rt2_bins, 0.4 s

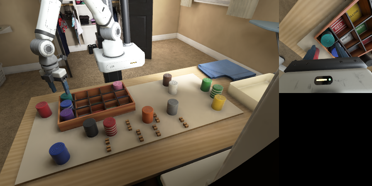R 386 -354 123, 0 0 -100, 56 83 0, 68. Base. Camera 1115 -190 559, -76 27 -59, 36 93 -2

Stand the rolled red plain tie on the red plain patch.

0 144 66 130 128 128 128 98 128 128 128
